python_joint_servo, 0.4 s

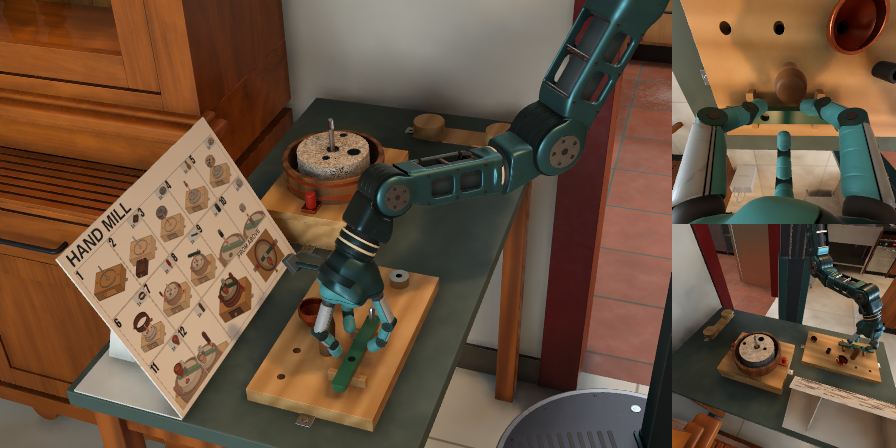R joints -24 23 73 12 -56 162, 530 218 870, 1 1 -100, -78 -62 -2, 45, tips 0 -31 153, 27 15 152, -27 15 153. Torso joints 775. Base. Camera 504 1232 1785, 3 -82 -57, -100 0 -6
arm.servo_j([-0.412, 0.394, 1.278, 0.206, -0.984, 2.829])
arm.gripper.move(0.045)
arm.move_thumb(0.000, -0.031, 0.153)
arm.move_index(0.027, 0.015, 0.152)
arm.move_middle(-0.027, 0.015, 0.153)
torso.move(0.775)
base.move(0.000, 0.000, 0.000)

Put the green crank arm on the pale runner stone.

arm.servo_j([-0.411, 0.413, 1.186, 0.212, -0.927, 2.814])
